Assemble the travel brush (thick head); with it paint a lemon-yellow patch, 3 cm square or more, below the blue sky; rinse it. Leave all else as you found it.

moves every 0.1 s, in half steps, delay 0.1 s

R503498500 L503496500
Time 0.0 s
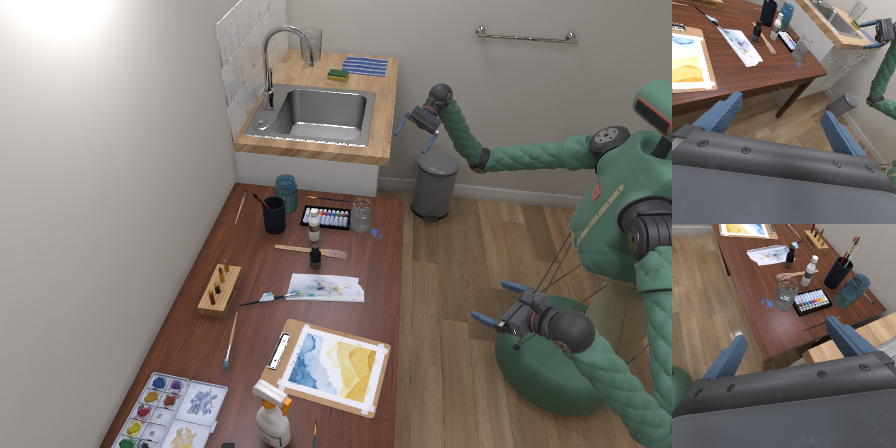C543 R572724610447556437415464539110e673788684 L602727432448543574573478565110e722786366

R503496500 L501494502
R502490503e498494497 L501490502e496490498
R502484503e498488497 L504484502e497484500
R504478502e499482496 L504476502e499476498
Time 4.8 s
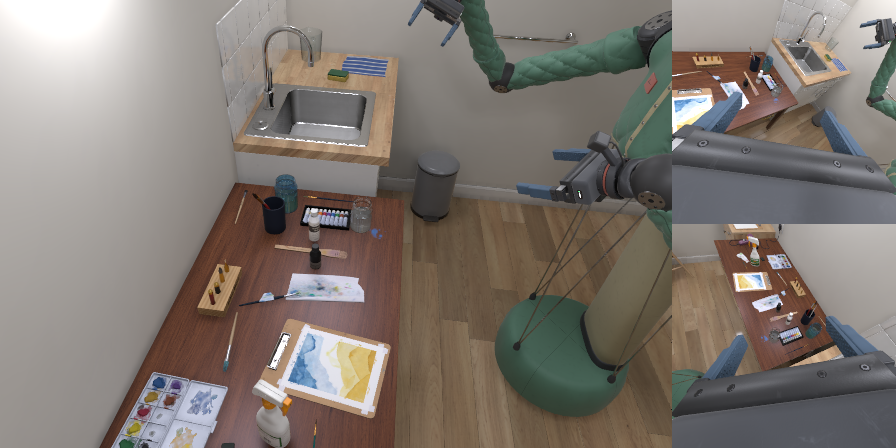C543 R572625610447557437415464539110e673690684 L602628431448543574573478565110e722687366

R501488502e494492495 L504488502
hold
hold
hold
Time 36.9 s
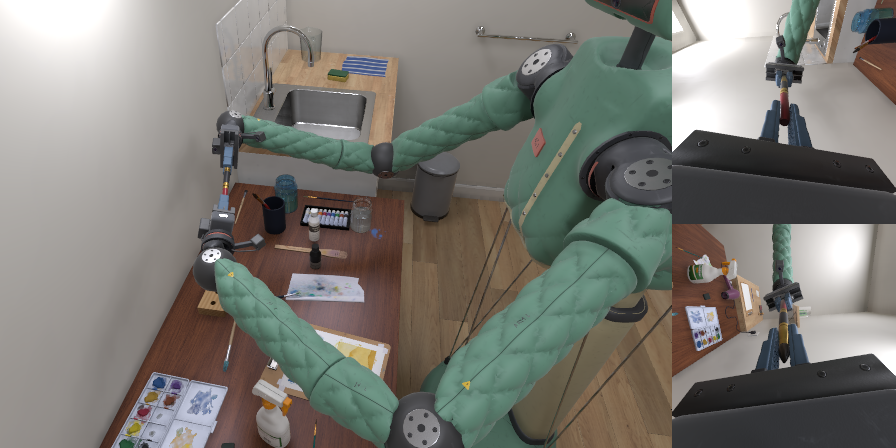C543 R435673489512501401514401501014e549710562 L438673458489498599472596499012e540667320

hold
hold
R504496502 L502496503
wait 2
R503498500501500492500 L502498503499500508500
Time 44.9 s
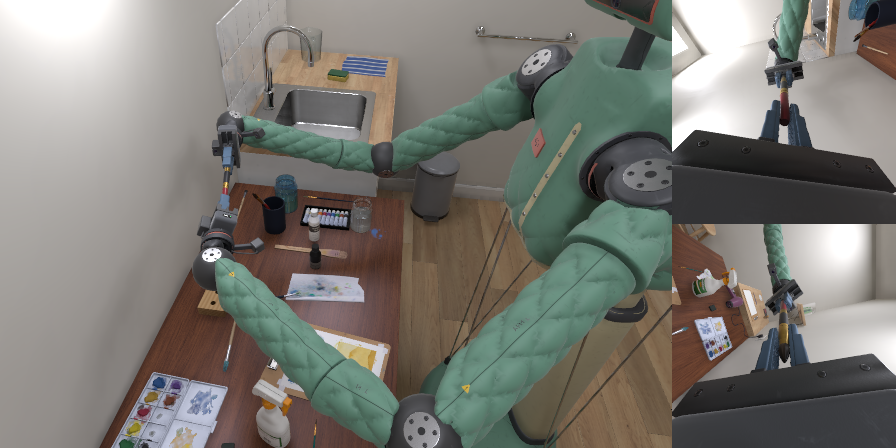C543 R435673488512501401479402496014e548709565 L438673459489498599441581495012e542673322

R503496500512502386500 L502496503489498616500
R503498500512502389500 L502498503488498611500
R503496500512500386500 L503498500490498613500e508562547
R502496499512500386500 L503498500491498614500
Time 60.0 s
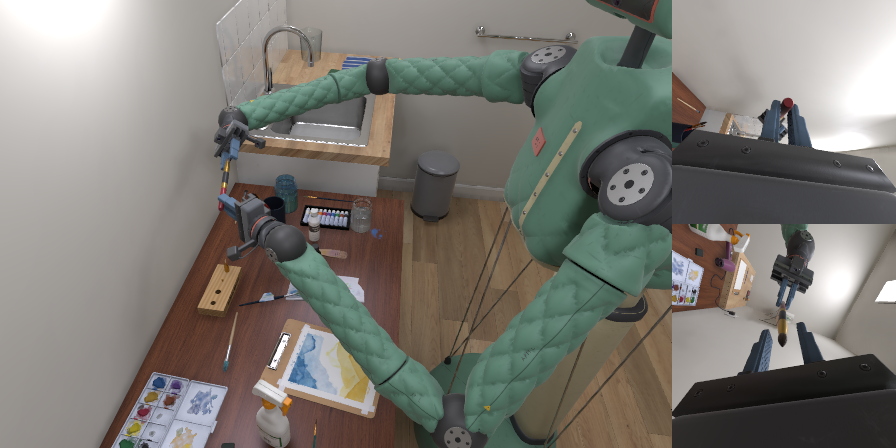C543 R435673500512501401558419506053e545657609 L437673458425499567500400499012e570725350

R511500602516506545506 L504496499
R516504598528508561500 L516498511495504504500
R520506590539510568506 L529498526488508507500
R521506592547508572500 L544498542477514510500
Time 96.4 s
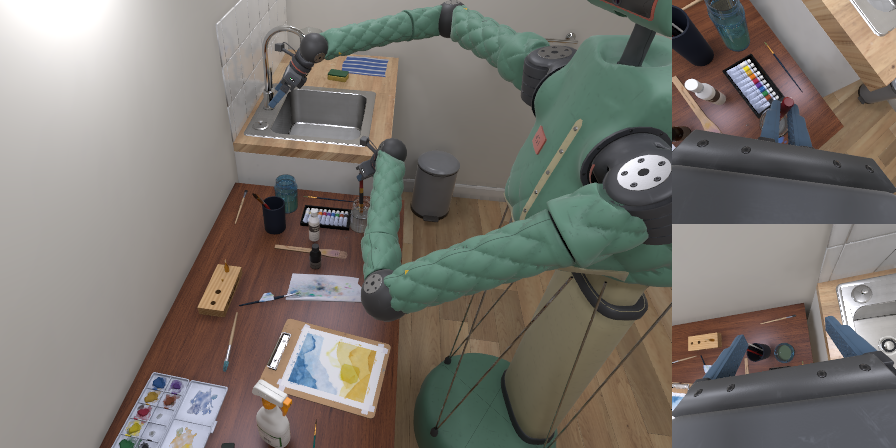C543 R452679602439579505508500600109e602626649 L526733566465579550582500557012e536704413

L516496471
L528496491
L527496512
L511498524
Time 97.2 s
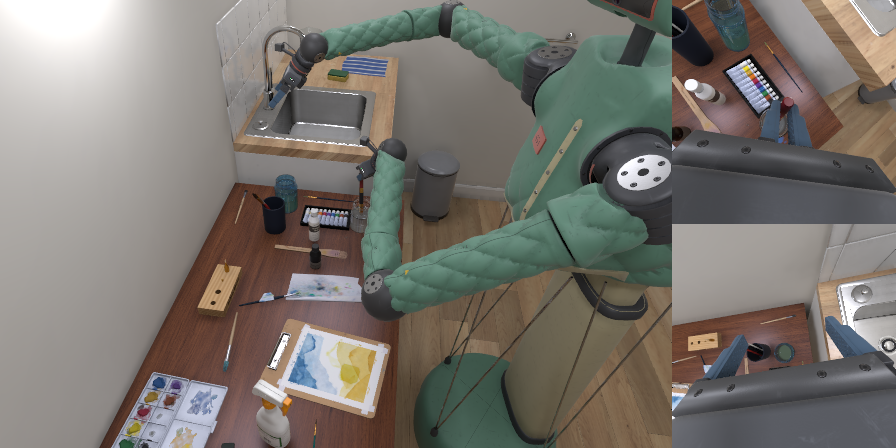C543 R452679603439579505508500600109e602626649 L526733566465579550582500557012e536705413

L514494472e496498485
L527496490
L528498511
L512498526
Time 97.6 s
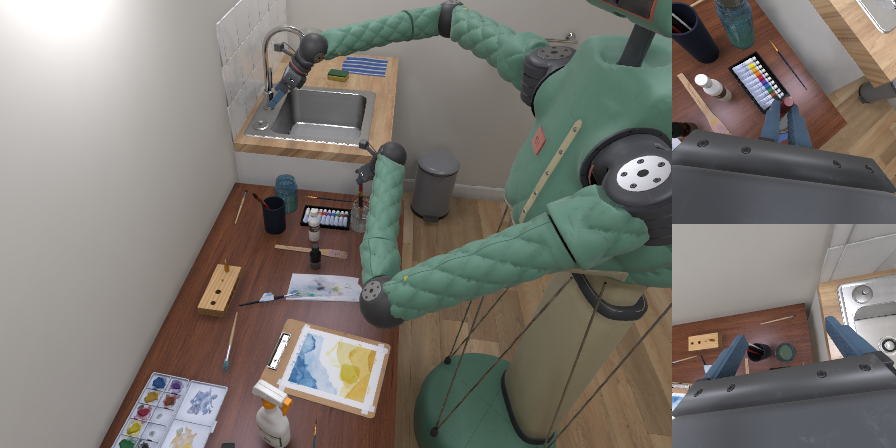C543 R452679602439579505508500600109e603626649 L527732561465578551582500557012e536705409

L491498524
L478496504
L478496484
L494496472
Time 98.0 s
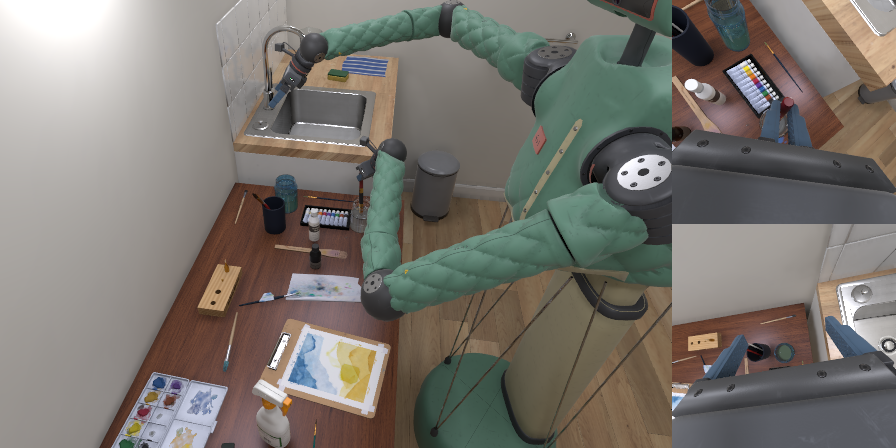C543 R452679603439579505508500600109e602626649 L526732566465579551582500557012e536704413

L514496472
L526496491
L527496510
L511496524
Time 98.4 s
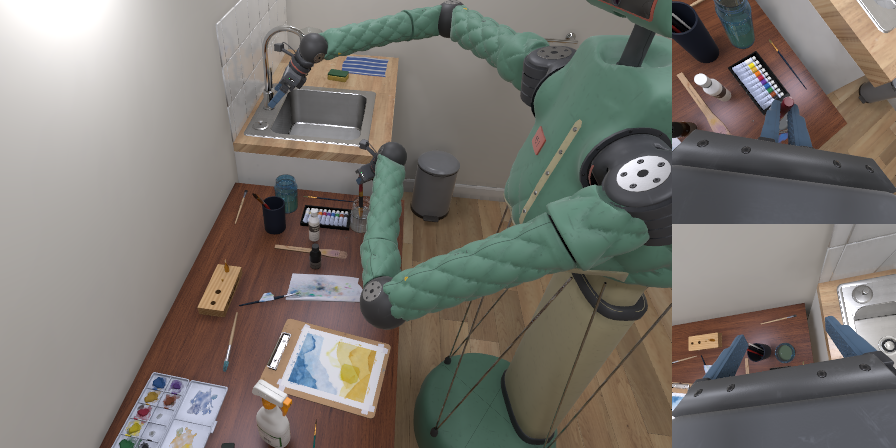C543 R452679602439579505508500600109e603626649 L528732562465578551582500557012e536705410

L491498524
L478498507
L476496485
L493494470
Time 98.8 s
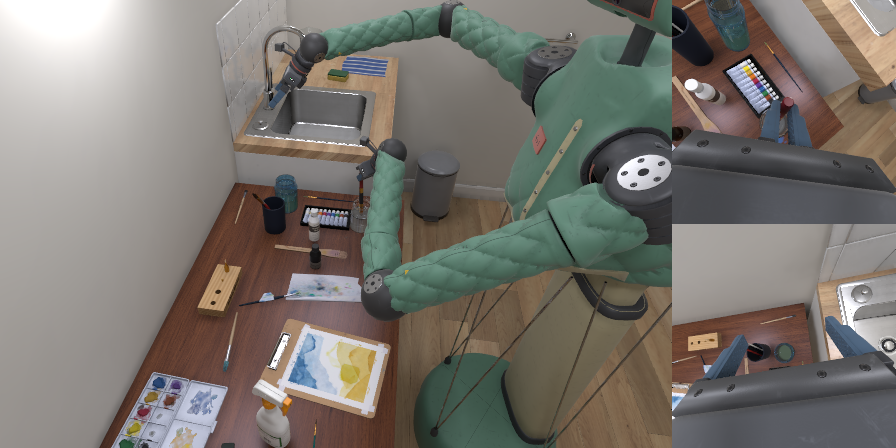C543 R452679602439579505508500600109e602626649 L526733566465579550582500557012e536704413

L516496471
L527496490
L528496511
L511498522
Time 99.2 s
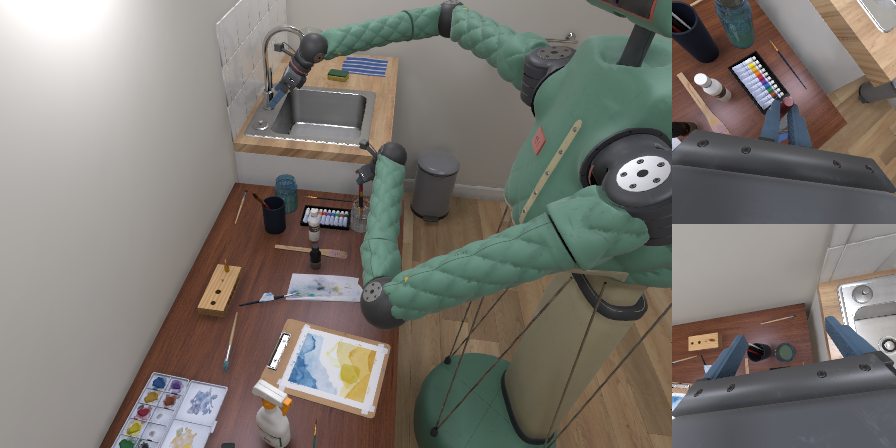C543 R452679602439579505508500600109e603626649 L527732561465578551582500557012e536705409

L492498519
L487498502
L493496488
L499494486
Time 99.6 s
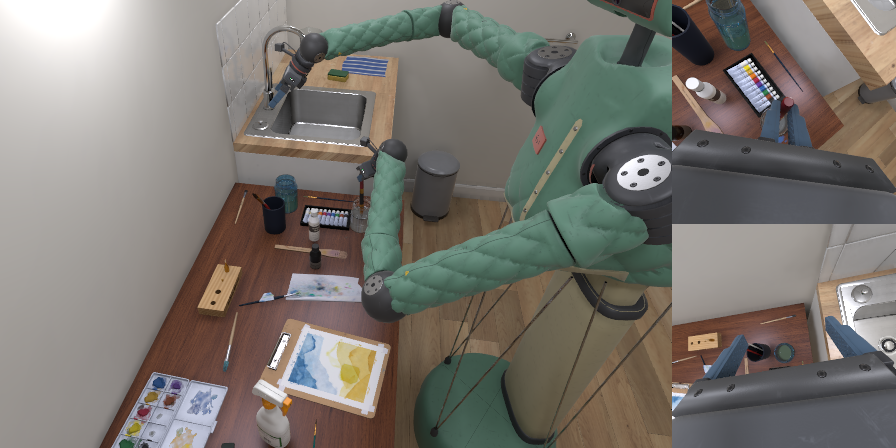C543 R452679602439579505508500600109e602626649 L527733565465579551582500557012e536705412

hold
hold
hold
L503498500
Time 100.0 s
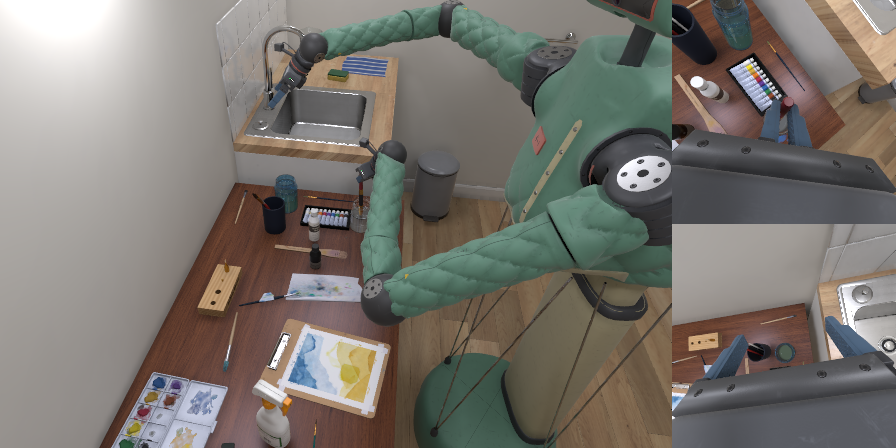C543 R452679602439579505508500600109e603626649 L527732563465578551582500557012e536705411

hold
L502484496e490488507
L502458496
L503428498
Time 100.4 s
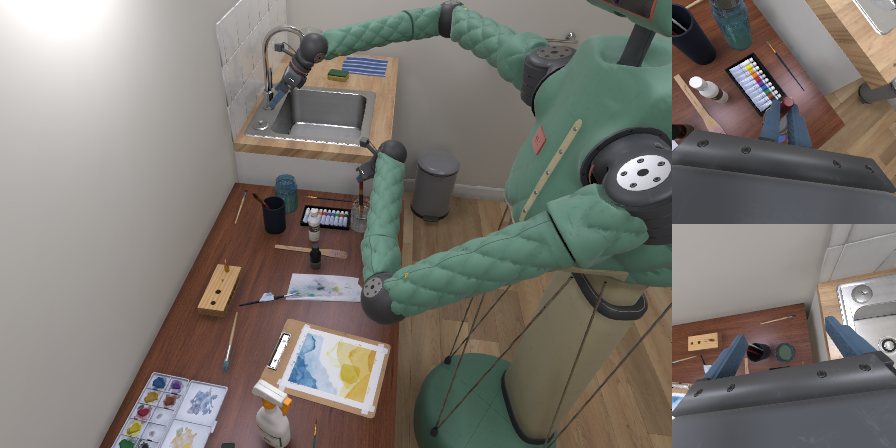C543 R452679602439579505508500600109e602626649 L527730564464578551582500557012e535703411

L503408498
L502400496
L502404493500498497500
L505426486502494493500
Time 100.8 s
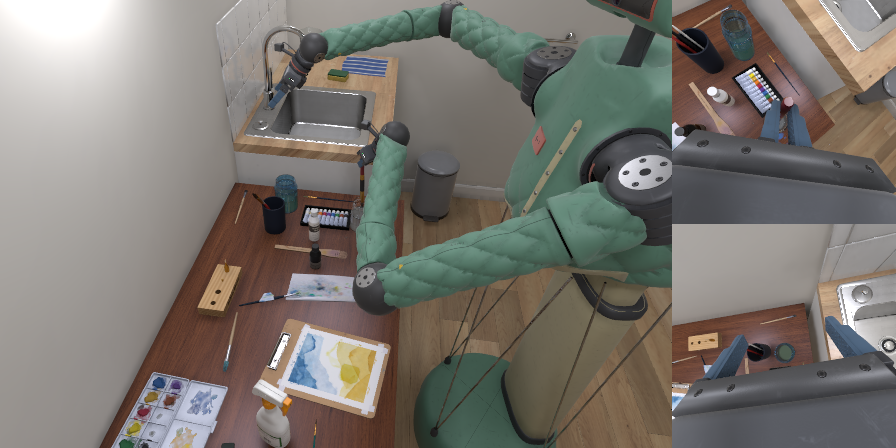C543 R452679602439579505508500600109e603626649 L527714563465578551582500557012e531697413

L506458478504488489500
L507484470504482485500
L507500462504478479500
L508510454505474474500
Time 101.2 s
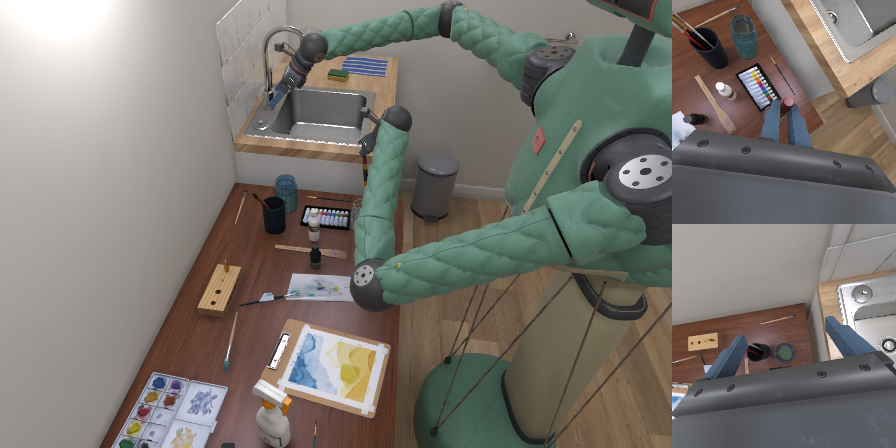C543 R452679602439579505508500600109e602626649 L528704559467580550577492564012e530697413

L512516449506470471500
L513518448507468470500
L511520444507468470500
L511518444507468470500
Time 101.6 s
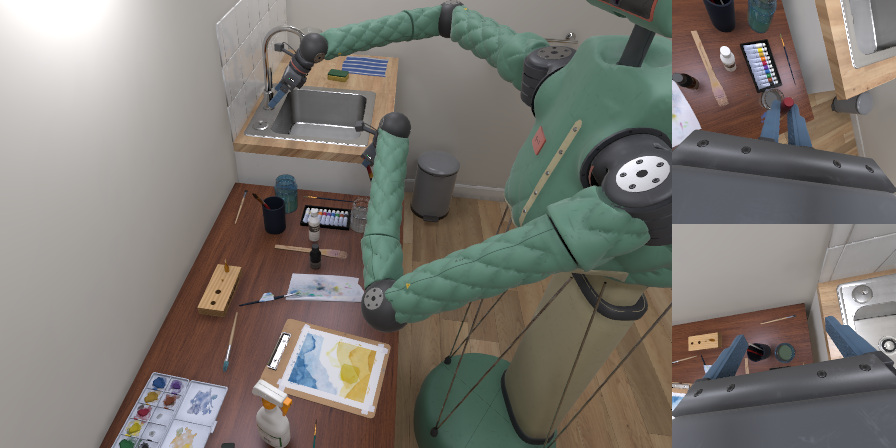C543 R452679602439579505508500600109e603626649 L530708548475585547554472579012e540710404

L509518446507466470500
L510518447507466470500
L510520447506468468500
L512522446506468468500
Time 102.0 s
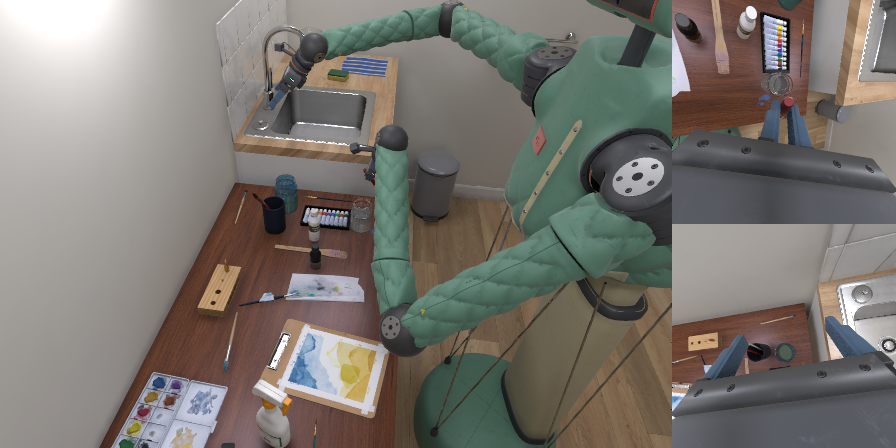C543 R452679602439579505508500600109e603626649 L531712538482587547529459587012e548719398

L512524446507468470500
L510526447506468471500
L510528447507468470500
L512530449507468470500
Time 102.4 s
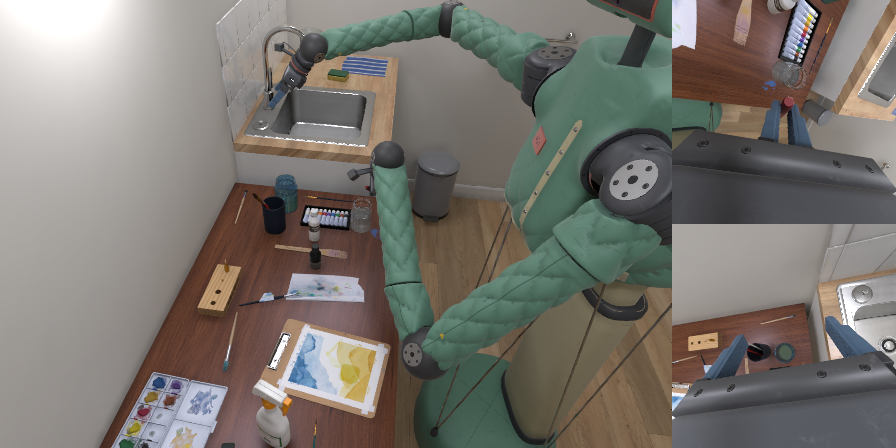C543 R452679602439579505508500600109e603626649 L534718525493587548492451587012e564731389

L512536446506468468500
L510536447507468470500
L509540446507466470500
L512542449507468470500
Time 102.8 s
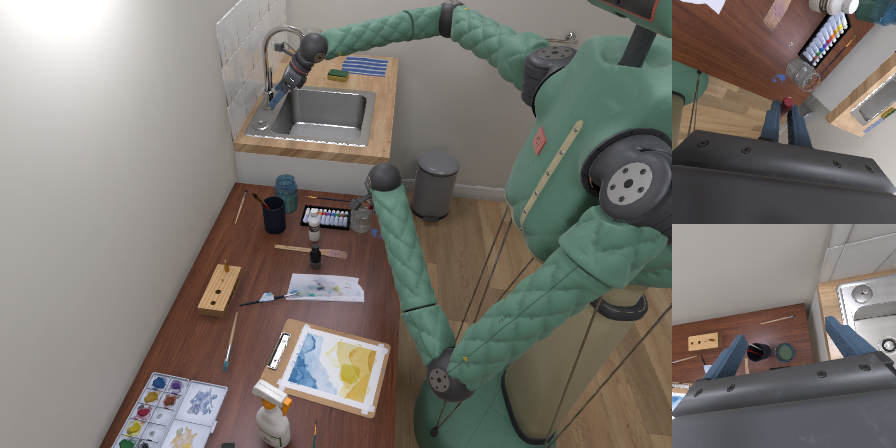C543 R452679602439579505508500600109e602626649 L536726515500585552463452579012e576738382

L510546450507470470500
L509552448507468470500
L509554448507468470500
L509556448506468468500
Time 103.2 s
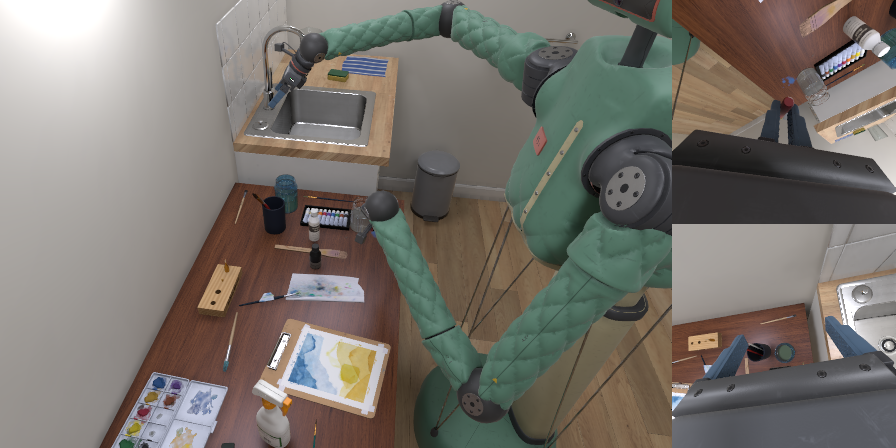C543 R452679602439579505508500600109e602626649 L538738502507581558432461562012e599746373

L510560447506468468500
L508560447507466470500
L509558448507468470500
L509562448507468470500
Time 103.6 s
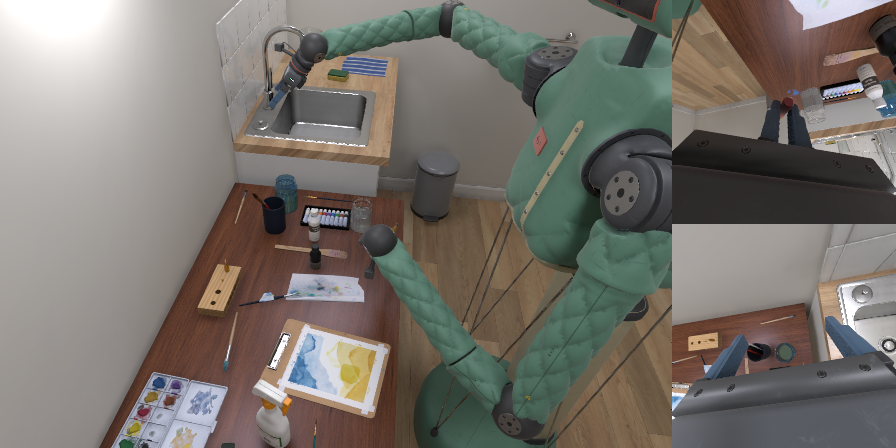C543 R452679602439579505508500600109e602626649 L539749493510576564414475544012e613749368

L507564450507468470500
L506560458505472474500
L505564464504478479500
L505564476503486488500
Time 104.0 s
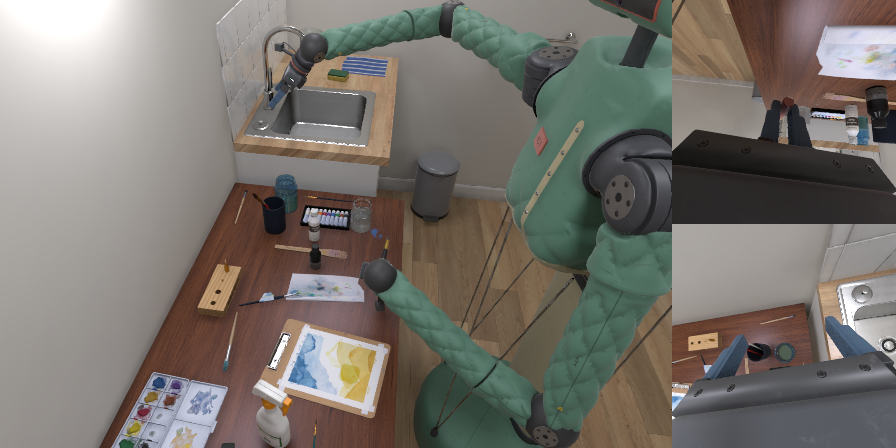C543 R452679602439579505508500600109e602626649 L541765482511570571402496519012e632751364

L502568486502492493500
L501558494
L502544499
L502532499
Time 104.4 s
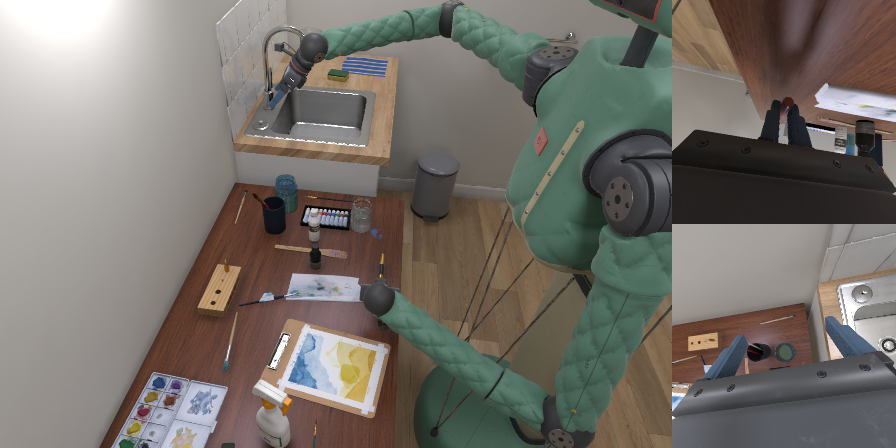C543 R452679602439579505508500600109e602626649 L541779479511568572401501514012e636751364

L503522498
L503514498
hold
hold
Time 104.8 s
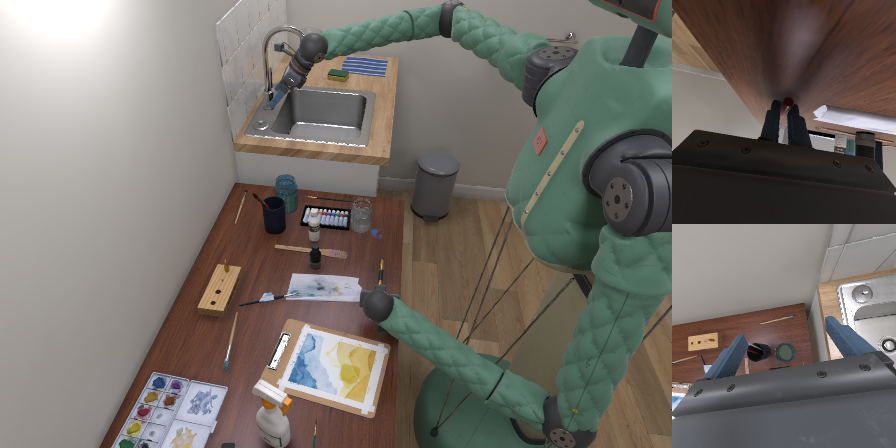C543 R452679602439579505508500600109e602626649 L541784479511568572401500514012e637751364

hold
L502500499500500500516
hold
hold
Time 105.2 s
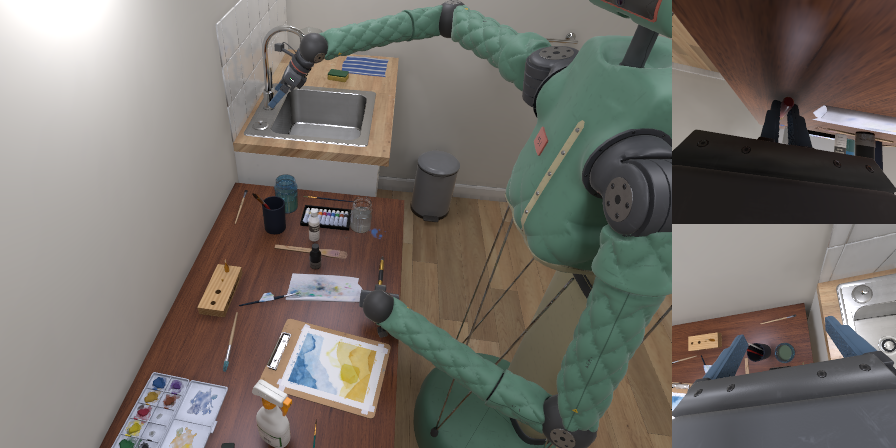C543 R452679602439579505508500600109e602626649 L541784479510568572401500514012e637751364

hold
hold
hold
L500486500
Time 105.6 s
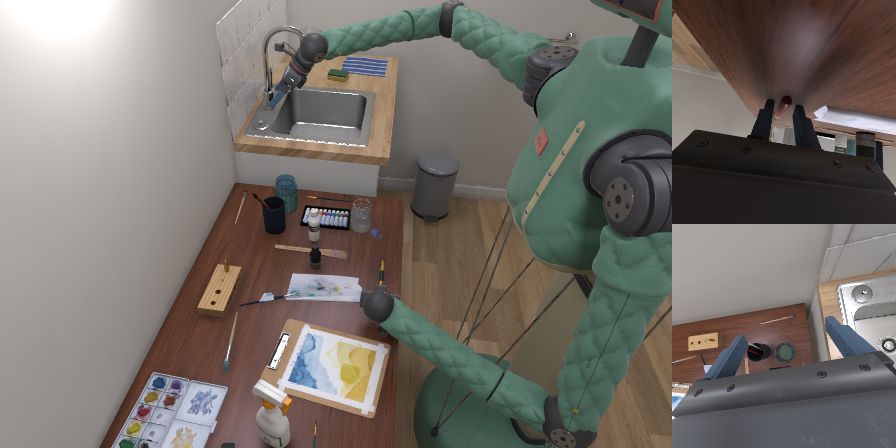C543 R452679602439579505508500600109e602626649 L541784479511568572401500514027e637751364

L500466500
L500444497500500500514
L500432493
L500422487500500500530
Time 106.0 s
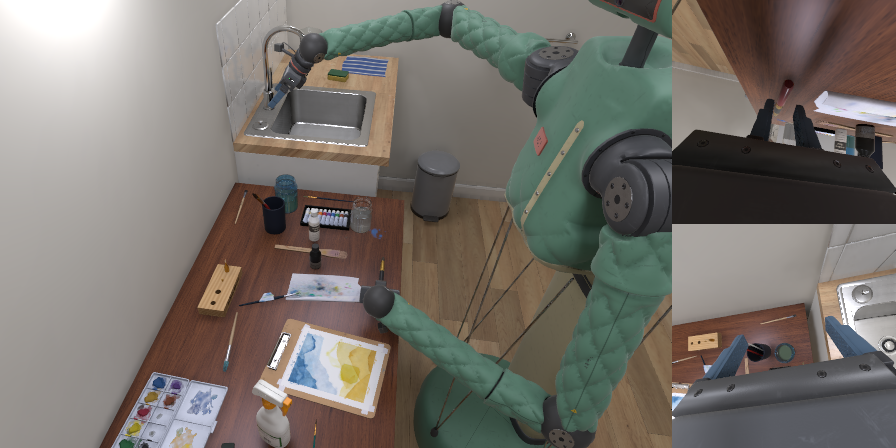C543 R452679602439579505508500600109e602626649 L541777479511568572401501514028e636751364

L500412480
L500412473500500500517e478496494
L497408470
L498414471500500500511
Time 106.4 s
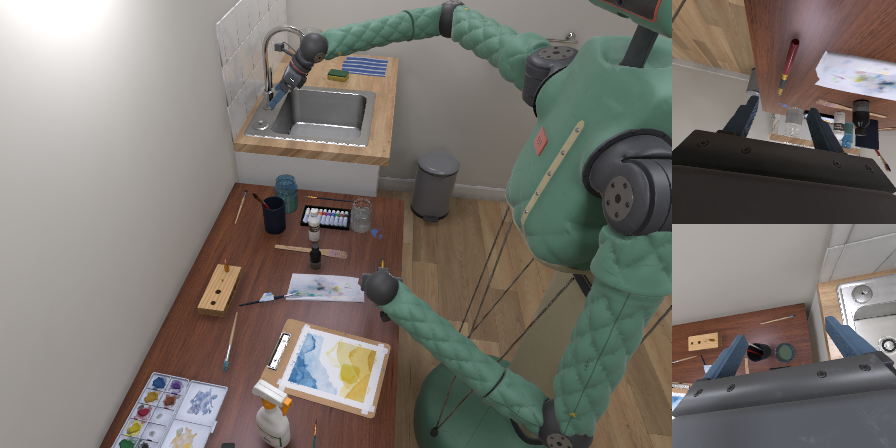C543 R452679602439579505508500600109e602626649 L541760475510569572401500514075e633750361

L499426476
L498442481502500499504
L499462486
L501480492
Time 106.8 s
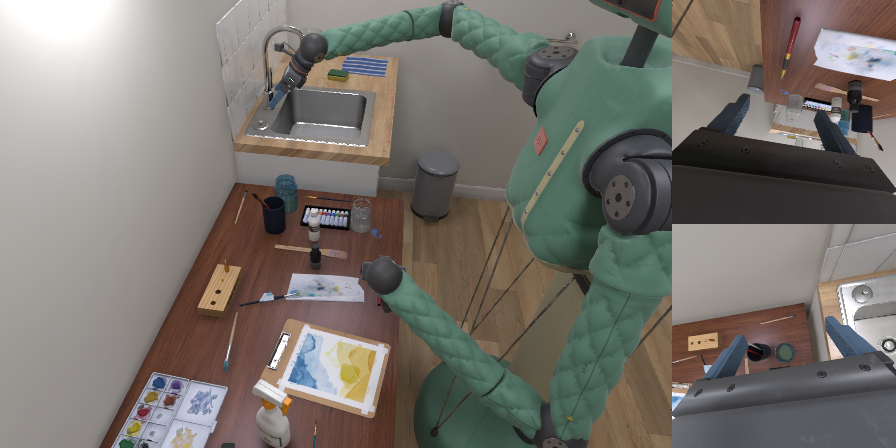C543 R452679602439579505508500600109e602626649 L540743470510568572401501513090e628749358

hold
hold
hold
hold
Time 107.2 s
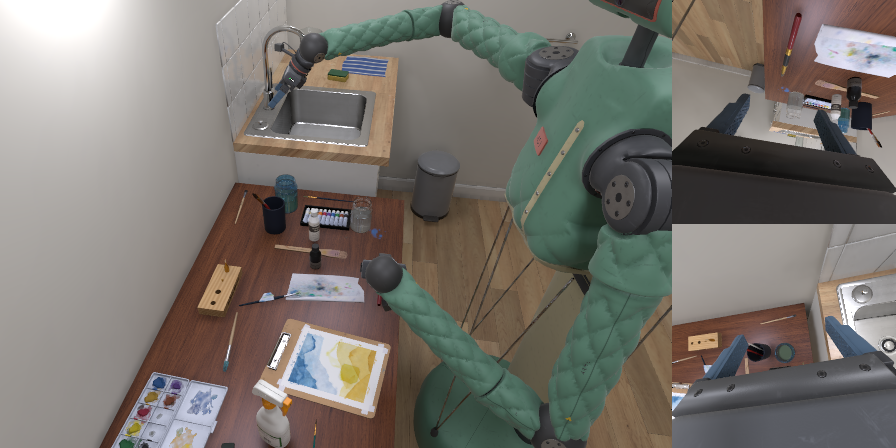C543 R452679602439579505508500600109e602626649 L540741469511568572401501513090e628749357

hold
hold
hold
hold
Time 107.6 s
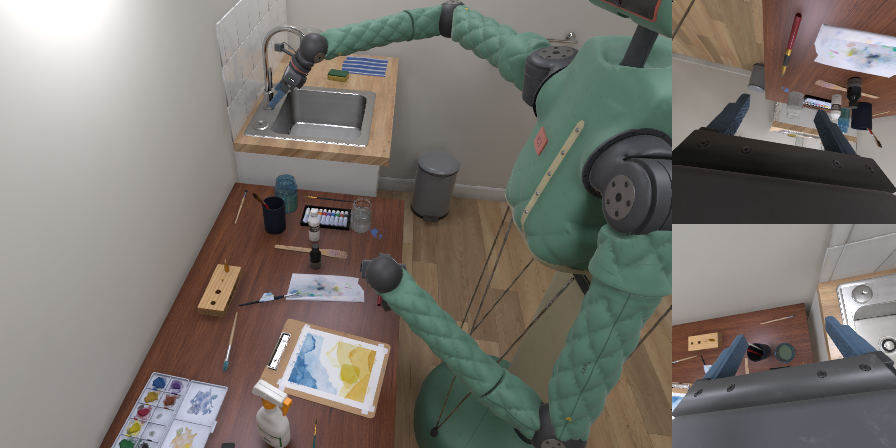C543 R452679602439579505508500600109e602626649 L540741469511568572401501514090e628749357

hold
hold
hold
hold
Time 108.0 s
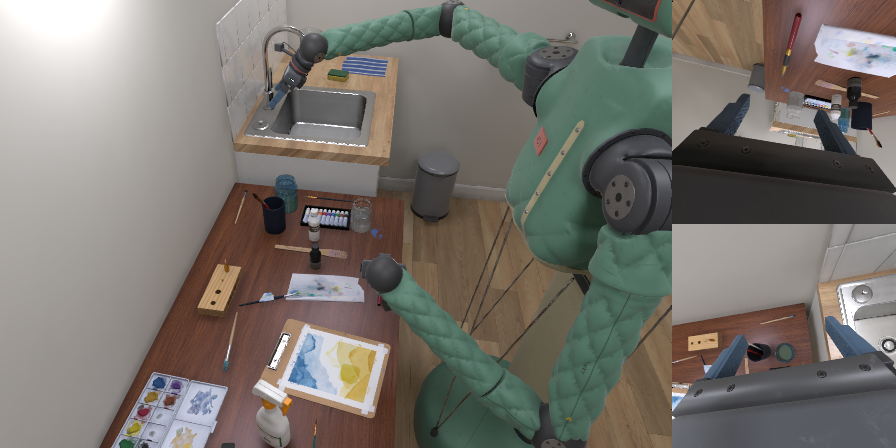C543 R452679602439579505508500600109e602626649 L540741469511568572401501514090e628749357

hold
hold
hold
hold
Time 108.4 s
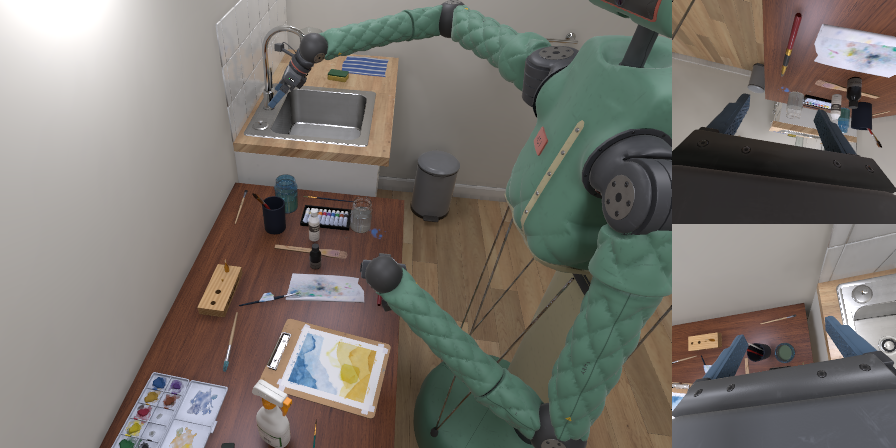C543 R452679602439579505508500600109e602626649 L540741469511568572401501514090e628749357

hold
hold
hold
hold
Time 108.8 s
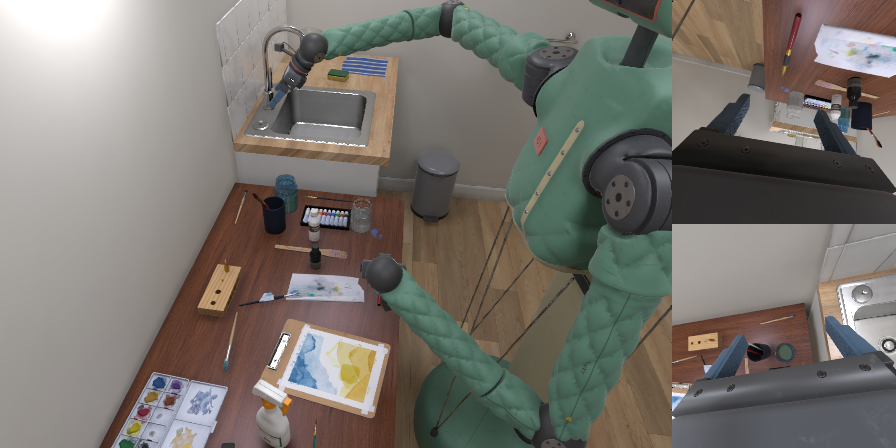C543 R452679602439579505508500600109e602626649 L540741469511568572401501514090e628749357

done
